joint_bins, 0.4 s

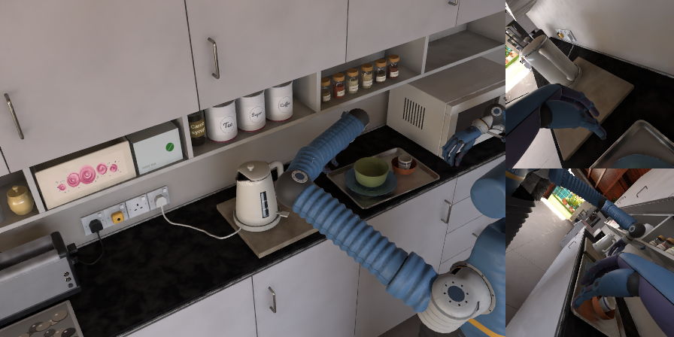R joints 92 84 -73 116 140 -62 -58, 571 -375 966, 6 35 -93, 13 92 36, 25, tips 15 22 144, 23 61 142, 6 61 142, -11 61 137. L joints 121 23 -102 92 84 -104 146, 805 48 992, 17 -18 -97, -22 -97 14, 24, tips 15 -22 144, 23 -61 142, 6 -61 142, -11 -62 137. Torso joints 226. Camera -547 1109 2210, 72 -38 -58, -50 -86 -6

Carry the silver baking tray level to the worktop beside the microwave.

done
